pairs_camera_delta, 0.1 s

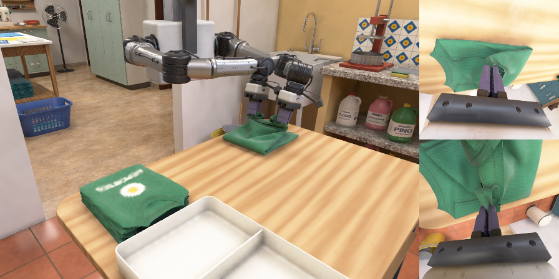R 171 -109 1187, -16 97 18, -66 3 -75, 3. L 266 -71 1106, -26 93 27, -66 3 -75, 3. Base. Camera 482, 1 -91 -42

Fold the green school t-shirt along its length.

R: position x=+7 y=+6 z=+11 rotation rx=-1.4 ry=-0.6 rz=+1.3 grip=-3 | L: position x=+7 y=+6 z=+12 rotation rx=-1.7 ry=-0.8 rz=+1.7 grip=-3 | base forward=+0 left=+0 turn_left=+0.0
